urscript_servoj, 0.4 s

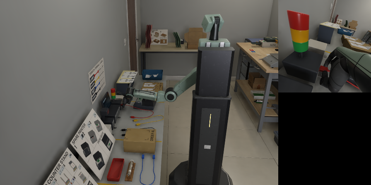R joints -89 40 57 -41 -80 101, 222 732 31, 5 38 -92, 100 -6 3, 4, tips 20 40 128, 25 71 131, 8 54 76, -14 51 67. Torso joints 595. Base. Camera -1764 240 1059, 90 15 -40, 16 -99 -3
servoj([-1.5607, 0.7046, 0.9948, -0.7095, -1.3899, 1.7658])
rq_move(246)
set_thumb([0.020, 0.040, 0.128])
set_index([0.025, 0.071, 0.131])
set_middle([0.008, 0.054, 0.076])
set_ring([-0.014, 0.051, 0.067])
set_torso([0.595])
set_base([0.000, 0.000, 0.0000])

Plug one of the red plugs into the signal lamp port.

servoj([-1.5623, 0.7234, 0.9615, -0.7111, -1.3767, 1.7750])
rq_move(254)
set_thumb([0.026, 0.061, 0.117])
set_index([0.028, 0.050, 0.118])
set_base([0.000, 0.000, 0.0006])
